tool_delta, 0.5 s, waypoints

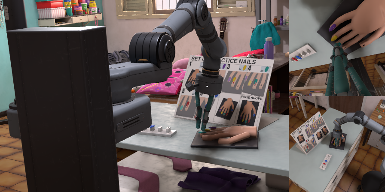R 185 518 1669, -18 98 5, 95 19 -25, 12. Base. Camera 577, -1 23 97, 100 7 0

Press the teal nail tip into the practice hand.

R501500503500500500488 B500500500
